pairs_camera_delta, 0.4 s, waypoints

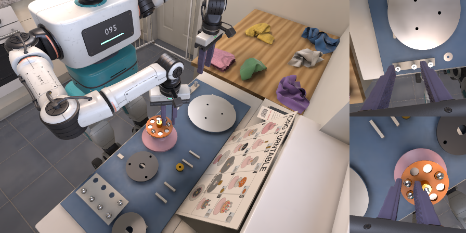R -23 17 788, -4 62 78, -99 8 -12, 24. L 126 -213 891, -4 62 78, -60 61 -51, 50. Base. Camera 746, 4 -62 -78

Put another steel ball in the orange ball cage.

R: position x=-10 y=-20 z=-63 rotation rx=-0.1 ry=+0.1 rz=+0.0 grip=+8 | L: position x=+0 y=+0 z=+0
